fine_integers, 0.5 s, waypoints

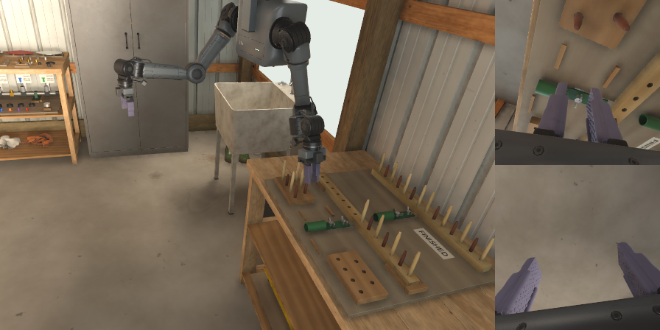R 595 -266 170, 0 0 -100, 0 100 0, 94. L 163 605 158, 2 26 -97, -100 6 0, 26. Base. Camera 1039 1402 870, -50 -70 -50, -84 54 9
59520,-26584,17042,-12,-31412,9,9400,16258,60506,15761,-20192,21382,2633,2606,0,0,0

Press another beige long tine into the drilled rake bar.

59503,-26595,17044,-6,-31416,1,9400,16233,60483,15744,-20185,21377,2640,2606,-5553,-11870,-11
